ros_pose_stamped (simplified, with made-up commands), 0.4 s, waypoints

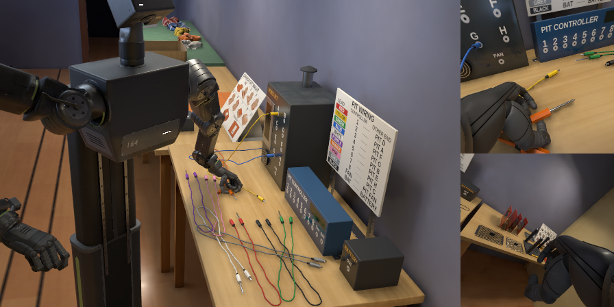R 298 -401 345, 31 14 -94, 85 40 34, 13, tips 14 22 91, 14 58 91, 6 37 62, -9 34 56, -18 33 50. L -62 566 -2, 44 -24 -87, -48 -87 0, 14, tips 14 -21 90, 14 -58 91, 5 -37 62, -8 -33 56, -18 -33 50. Base. Camera 1070 -787 994, -59 69 -42, 74 67 5
right_pose: {position: {x: 0.2984, y: -0.4009, z: 0.3453}, orientation: {x: 0.529, y: 0.831, z: 0.146, w: 0.095}}
right_gripper: {position: 0.0132}
right_thumb: {thumb_x: 0.0140, thumb_y: 0.0215, thumb_z: 0.0907}
right_index: {index_x: 0.0144, index_y: 0.0577, index_z: 0.0915}
right_middle: {middle_x: 0.0056, middle_y: 0.0370, middle_z: 0.0620}
right_ring: {ring_x: -0.0085, ring_y: 0.0340, ring_z: 0.0556}
right_little: {little_x: -0.0182, little_y: 0.0329, little_z: 0.0497}
left_pose: {position: {x: -0.0619, y: 0.5662, z: -0.0016}, orientation: {x: 0.935, y: -0.242, z: 0.251, w: 0.065}}
left_gripper: {position: 0.0139}
left_thumb: {thumb_x: 0.0145, thumb_y: -0.0209, thumb_z: 0.0904}
left_index: {index_x: 0.0141, index_y: -0.0578, index_z: 0.0914}
left_middle: {middle_x: 0.0050, middle_y: -0.0369, middle_z: 0.0623}
left_ring: {ring_x: -0.0083, ring_y: -0.0332, ring_z: 0.0557}
left_little: {little_x: -0.0175, little_y: -0.0328, little_z: 0.0500}
base: {forward: 0.0000, left: 0.0000, turn_left: 0.000}

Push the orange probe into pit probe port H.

right_pose: {position: {x: 0.2983, y: -0.4010, z: 0.3453}, orientation: {x: 0.529, y: 0.831, z: 0.146, w: 0.095}}
right_gripper: {position: 0.0133}
right_thumb: {thumb_x: 0.0141, thumb_y: 0.0220, thumb_z: 0.0907}
right_index: {index_x: 0.0141, index_y: 0.0572, index_z: 0.0914}
right_middle: {middle_x: 0.0056, middle_y: 0.0368, middle_z: 0.0615}
right_ring: {ring_x: -0.0085, ring_y: 0.0340, ring_z: 0.0557}
right_little: {little_x: -0.0179, little_y: 0.0330, little_z: 0.0490}
left_pose: {position: {x: -0.0635, y: 0.5678, z: -0.0026}, orientation: {x: 0.935, y: -0.242, z: 0.251, w: 0.065}}
left_gripper: {position: 0.0145}
left_thumb: {thumb_x: 0.0141, thumb_y: -0.0206, thumb_z: 0.0908}
left_index: {index_x: 0.0136, index_y: -0.0582, index_z: 0.0915}
left_middle: {middle_x: 0.0054, middle_y: -0.0362, middle_z: 0.0631}
left_ring: {ring_x: -0.0083, ring_y: -0.0342, ring_z: 0.0557}
left_little: {little_x: -0.0177, little_y: -0.0329, little_z: 0.0497}
base: {forward: -0.0001, left: 0.0001, turn_left: 0.000}
